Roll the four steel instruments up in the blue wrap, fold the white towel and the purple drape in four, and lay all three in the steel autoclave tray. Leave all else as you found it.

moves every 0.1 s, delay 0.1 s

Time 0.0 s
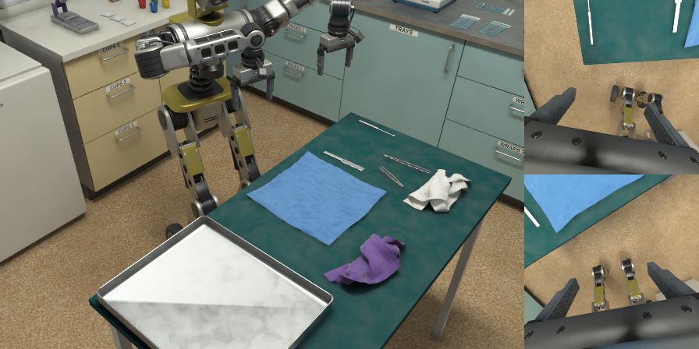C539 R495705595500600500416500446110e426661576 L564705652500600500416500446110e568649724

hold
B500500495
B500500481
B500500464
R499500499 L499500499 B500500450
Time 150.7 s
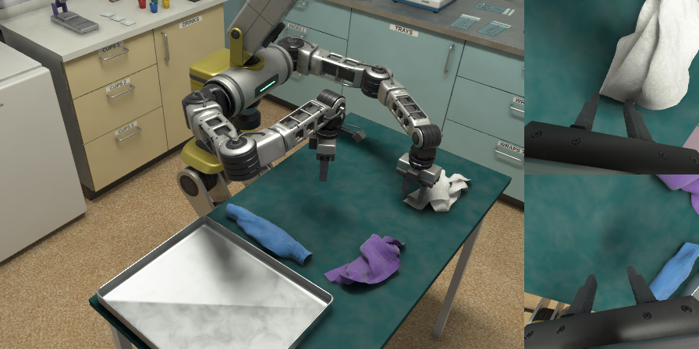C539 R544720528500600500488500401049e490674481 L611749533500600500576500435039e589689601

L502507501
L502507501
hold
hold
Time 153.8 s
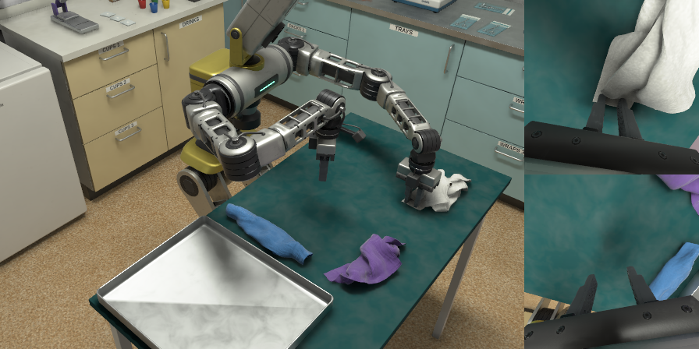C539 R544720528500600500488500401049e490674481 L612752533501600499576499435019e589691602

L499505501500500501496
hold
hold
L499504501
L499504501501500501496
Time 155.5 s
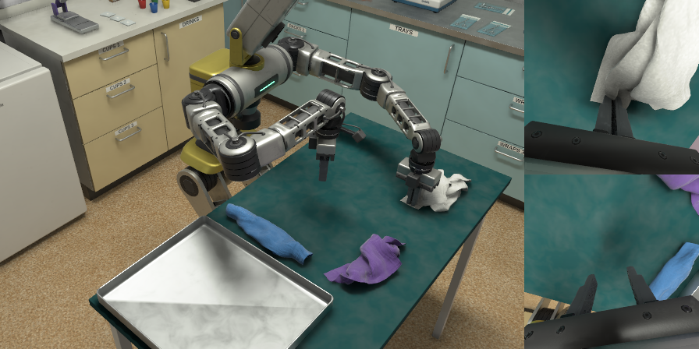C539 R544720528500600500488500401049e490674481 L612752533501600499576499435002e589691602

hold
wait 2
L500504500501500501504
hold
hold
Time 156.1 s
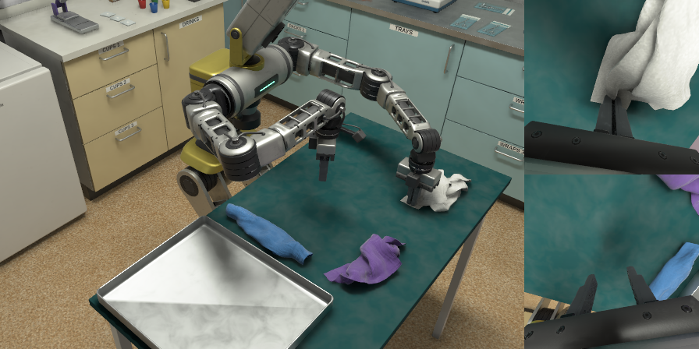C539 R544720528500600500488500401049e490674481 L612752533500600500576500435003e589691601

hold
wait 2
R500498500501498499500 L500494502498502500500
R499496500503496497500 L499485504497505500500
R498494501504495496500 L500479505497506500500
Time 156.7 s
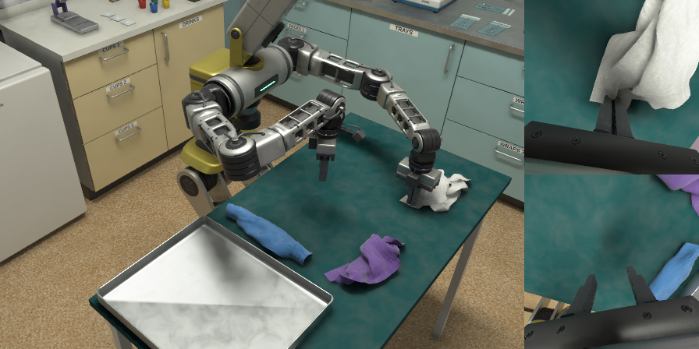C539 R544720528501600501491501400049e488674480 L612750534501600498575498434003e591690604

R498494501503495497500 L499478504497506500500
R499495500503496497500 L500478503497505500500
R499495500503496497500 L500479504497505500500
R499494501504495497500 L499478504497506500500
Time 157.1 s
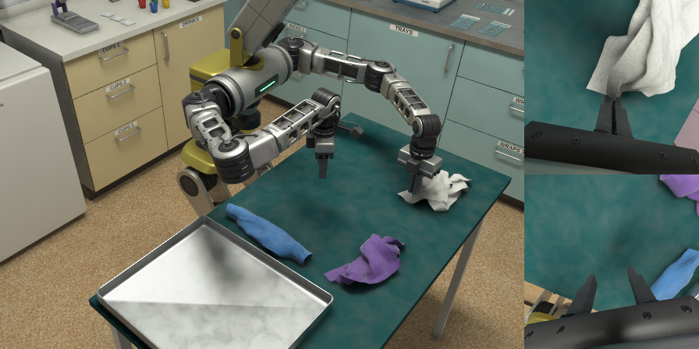C539 R543717528506600507498507400049e485675479 L612740535500600493569495428002e594686610

R499494502504495496503 L499478506497506499500
R500495502505494494500 L498477508495509498500
R501495502506493491500 L497476509493512496500e508490525
R502495502506492490500 L496475511493513496500e507488526
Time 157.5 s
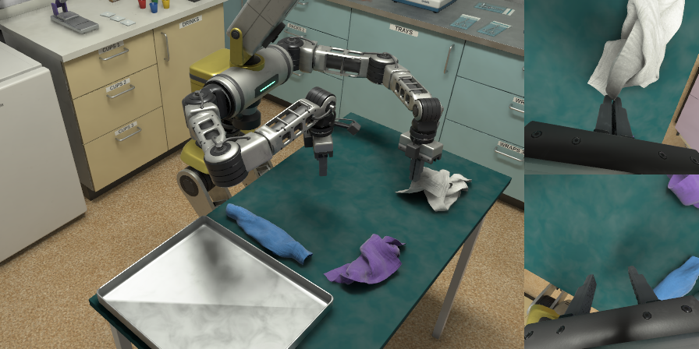C539 R543715529513598514507514401052e479677477 L611730539502599486559488420002e597682618

R502494503507492490503 L495474512493513496500
R503495503507492490500 L496474512493513496500
R503495503507492489500 L496474512493514496500
R502495503507492489500 L496475512493514496500
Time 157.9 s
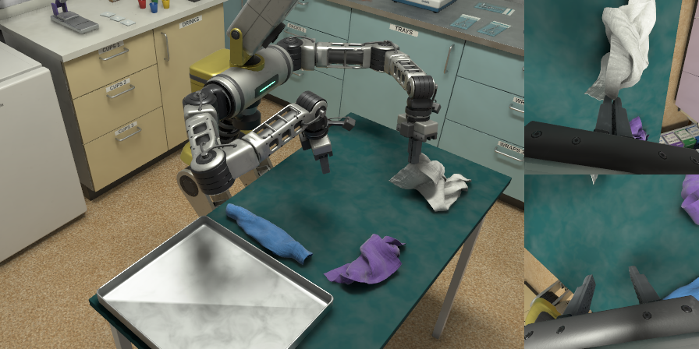C539 R544712530526593526522521405055e472681475 L609718544504597474540475412002e599679630

R502494502507492490503 L496475512493513496500
R502494503507492490500 L496474512493513496500
R503495503507492490500 L496474512493513496500
R503495503507492490500 L495474512493513496500
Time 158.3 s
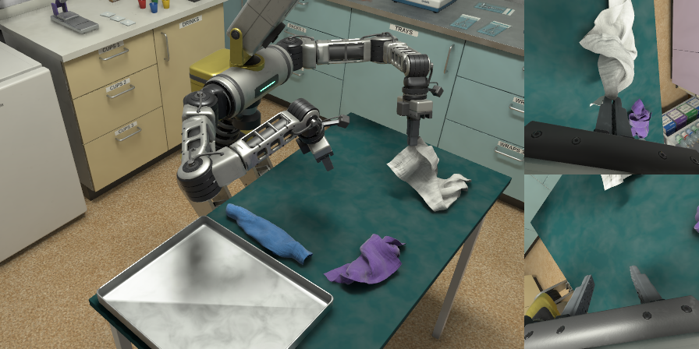C539 R545710531536584540538526411058e465685474 L608707549504593463519463409002e599677640

R504494502507493490500 L496474511493513495500
R505494502506494489500 L495475510493512494500
R506494502504495488503 L495475510494511492500e497491518
R506494503504496487500 L495475509494510490500e497491516
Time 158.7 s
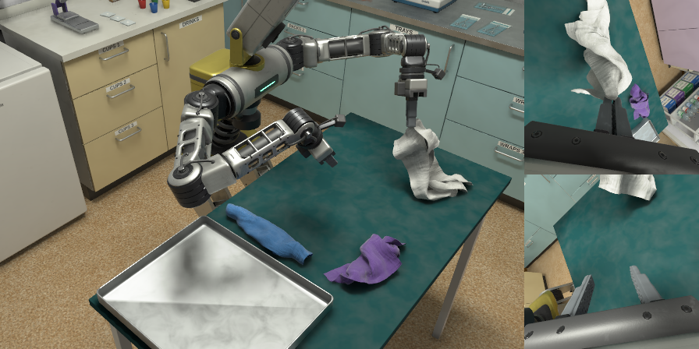C539 R547707532545573551551526418059e460689474 L605696554504588452498452412002e599675648

R507494502504496488500 L495474509494510490500
R508494501504496488500 L495475508494510490500
R508494501504496488500 L495475508494510490500
R508494502504496488500 L495475508494510490500
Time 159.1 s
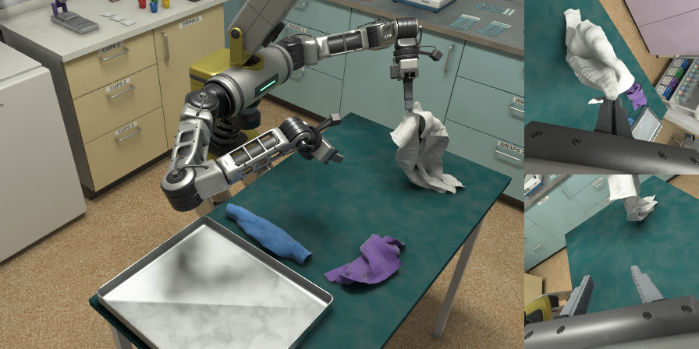C539 R550704533554560558561520423061e456692475 L603684558509582443477446419002e598673654

R508493502505496487500 L495474509494510491500
R508494502505495487500 L495474509494510491500
R508494502504495488500 L495475508494510490500
R508493503504496488500e500508501 L495475508494510490500
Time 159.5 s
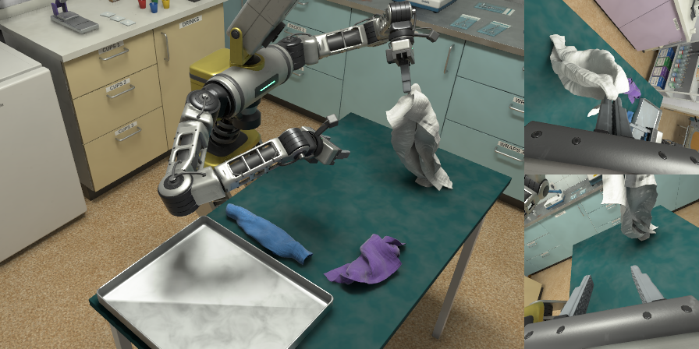C539 R554701534560545566569512429061e455697476 L601672562511574434457444429002e596672659

R508493502504496488500e500509501 L495475509494510490500
R507494501504496488500e500512502 L494474509494510490500
R507494502504496488500 L495476507495510491500
R504497501503498493500 L497486504497506495500
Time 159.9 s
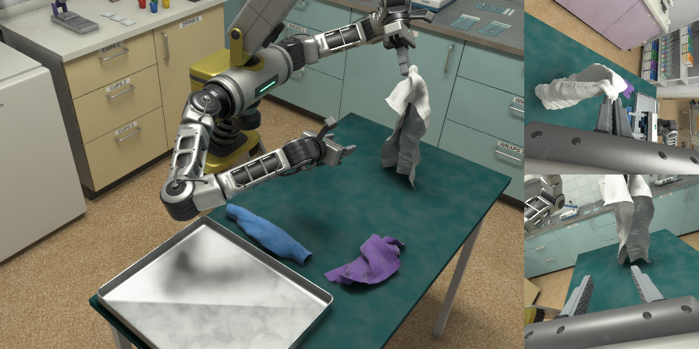C539 R557698534563530572575502434061e456702476 L599661566511566426439446443002e595671662

R502499500501499498500
L500500500
hold
hold
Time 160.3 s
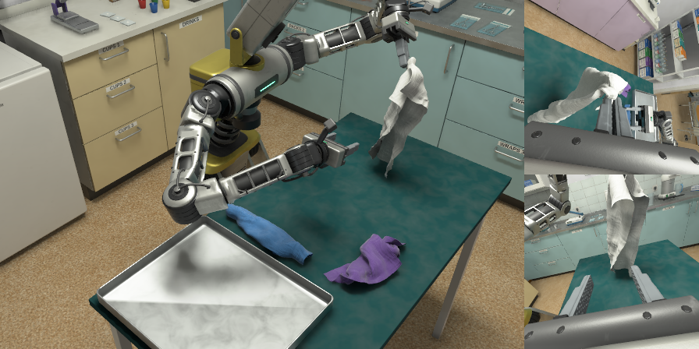C539 R558698535562526574576500435061e456702477 L598659567510564424435447446002e595671663

L500500500500500499500
hold
hold
hold
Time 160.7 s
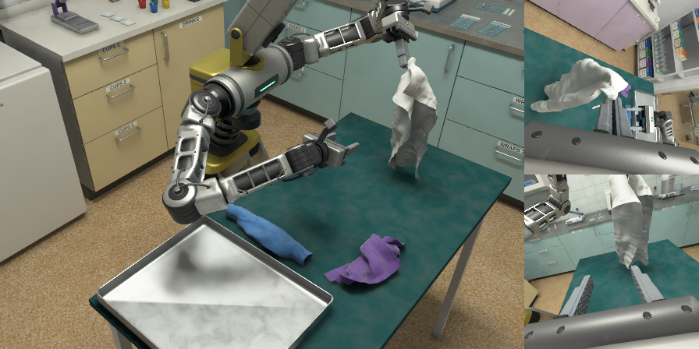C539 R558698535563526574576500435061e456702477 L598659567511564424435447446002e595671663

hold
hold
hold
hold
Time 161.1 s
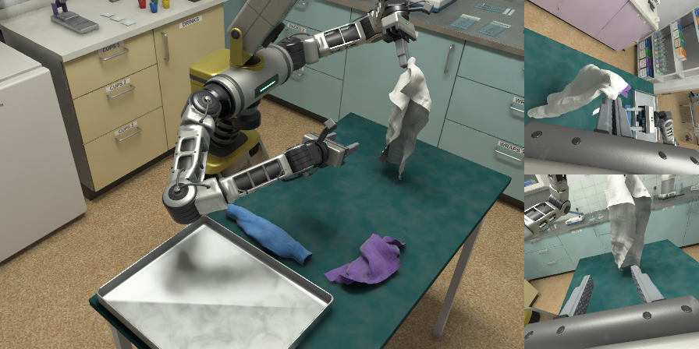C539 R558698535563526574576500435061e456702477 L598659567511564424435447446002e595671663

hold
hold
hold
hold
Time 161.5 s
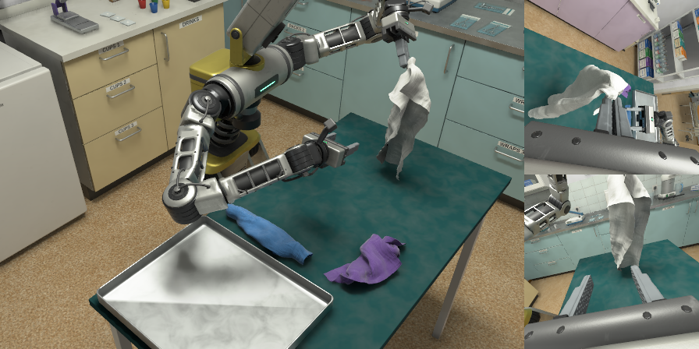C539 R558698534563526574576500435061e456702477 L598659567511564424435447446002e595671663

hold
hold
hold
hold
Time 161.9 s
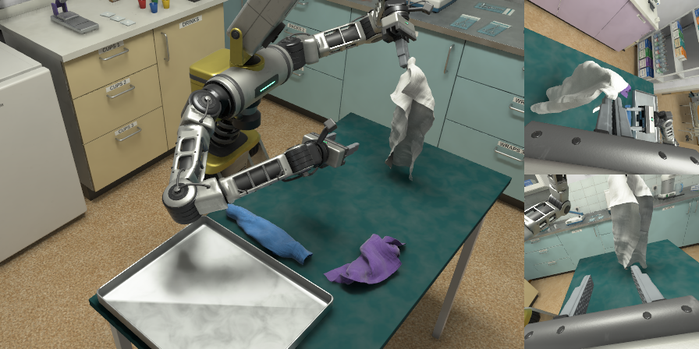C539 R558698534563526574576500435061e456702477 L598659567511564424435447446002e595671663

hold
hold
hold
hold
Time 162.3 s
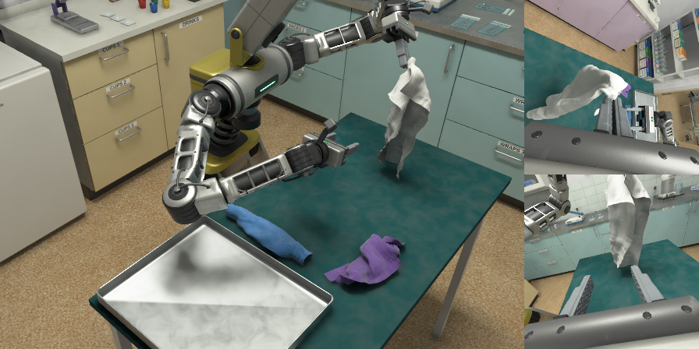C539 R558698534563526574576500435061e456702477 L598659567511564424435447446002e595671663

hold
hold
hold
hold
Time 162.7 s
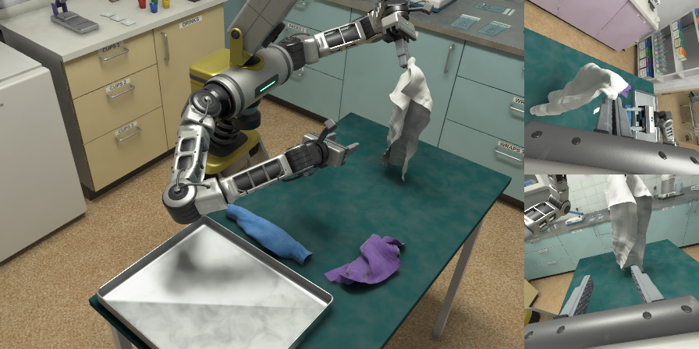C539 R558698534563526574576500435061e456702477 L598659567511564424435447446002e595671663

hold
hold
hold
hold
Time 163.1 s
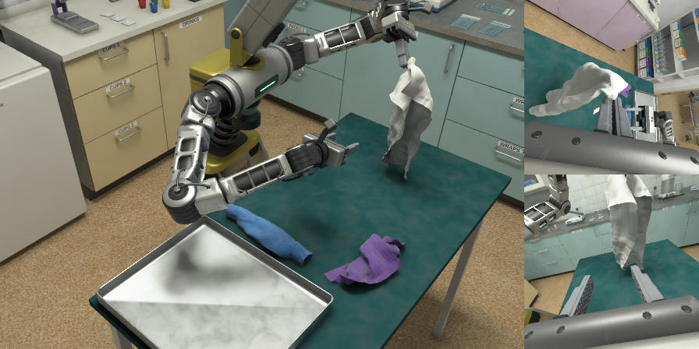C539 R558698535563526574576500435061e456702477 L598659567511564424435447446002e595671663

hold
hold
hold
hold
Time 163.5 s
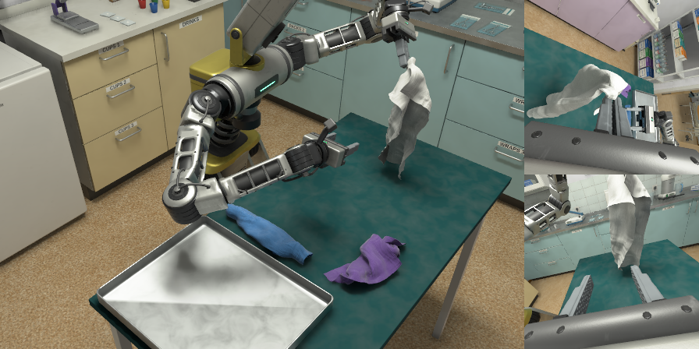C539 R558698535563526574576500435061e456702477 L598659567511564424435447446002e595671663

hold
hold
hold
hold
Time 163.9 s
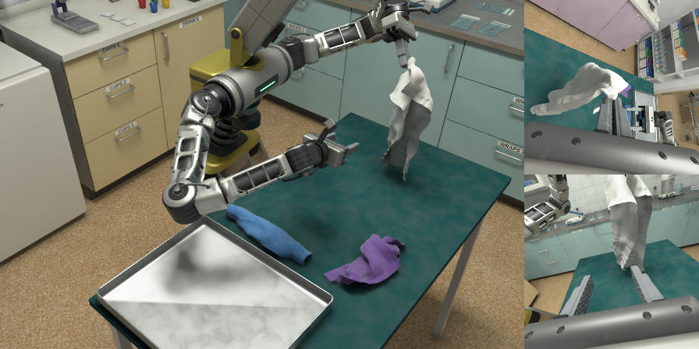C539 R558698535563526574576500435061e456702477 L598659567511564424435447446002e595671663

hold
hold
hold
hold
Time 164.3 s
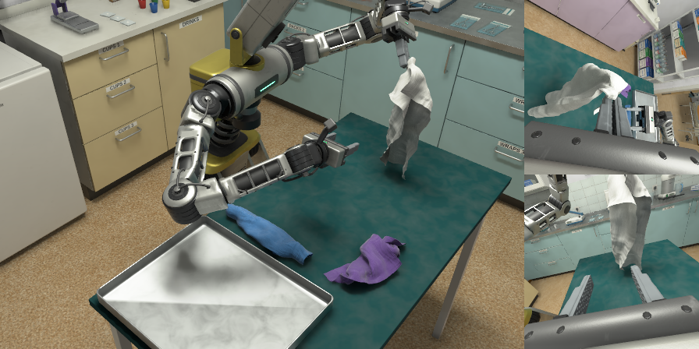C539 R558698534563526574576500435061e456702477 L598659567511564424435447446002e595671663

hold
hold
hold
R500501501 L500498500e499496502
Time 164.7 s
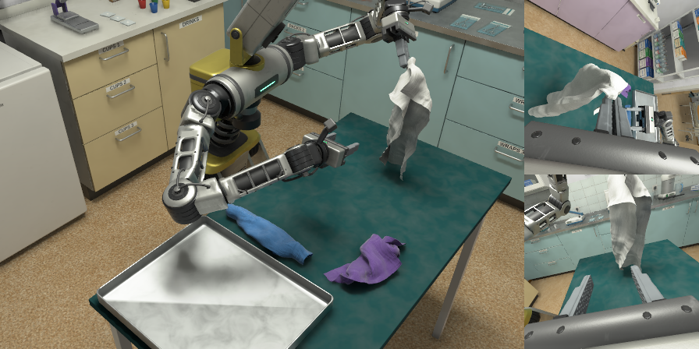C539 R558698534563526574576500435061e456702477 L598659567511564424435447446002e595671663

L500495500e499493502
Re498495501 L500492500e499491501
Re497494501 L500489500e500489501
Re496492502 L500486500e500486500
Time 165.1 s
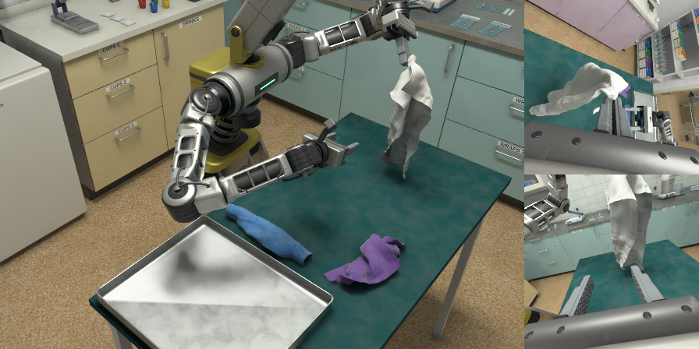C539 R558698535563526574576500435061e456700477 L598656567511564424435447446002e595667663

Re496490502 L500484500e500484500
Re496489502 L500483500e500483501
Re496489503 L500482500e500481501
Re497488503 L500480500e500480501
